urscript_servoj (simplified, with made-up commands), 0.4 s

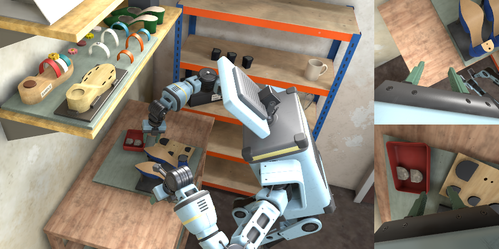R joints 129 23 -104 78 -88 75 126, 630 -126 78, 17 0 -99, -93 -33 -16, 51. L joints 101 64 -45 116 -93 93 -1, 505 306 204, 35 -23 -91, -73 -68 -10, 60. Torso joints 356. Base. Camera 374 1098 1283, 5 -75 -66, -99 -12 6
right: servoj([2.2489, 0.3938, -1.8137, 1.3557, -1.5428, 1.3173, 2.1970])
right: rq_move(137)
left: servoj([1.7557, 1.1236, -0.7939, 2.0330, -1.6150, 1.6291, -0.0094])
left: rq_move(117)
set_torso([0.356])
set_base([0.000, 0.000, 0.0000])

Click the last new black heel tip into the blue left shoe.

right: servoj([2.2480, 0.3713, -1.8198, 1.3390, -1.4095, 1.3968, 2.6930])
left: servoj([1.7542, 1.1238, -0.7946, 2.0333, -1.6157, 1.6280, -0.0096])
